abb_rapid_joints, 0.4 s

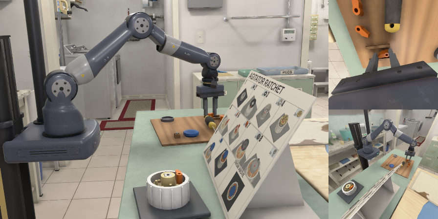R joints -17 60 51 0 69 90, 642 175 916, 1 0 -100, -96 -28 -1, 31. Torso joints 528. Base. Camera 377 -1206 1269, 5 97 -23, 100 -6 -3
MoveAbsJ [-16.6,60.4,50.6,0.1,68.6,90.2], vmax, fine, tool0;
g_MoveTo 31.4;
Set_torso [528.3];
Set_base [0.0,0.0,0.0];

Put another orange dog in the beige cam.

MoveAbsJ [-16.6,59.1,50.1,0.1,70.3,90.2], vmax, fine, tool0;
g_MoveTo 20.4;
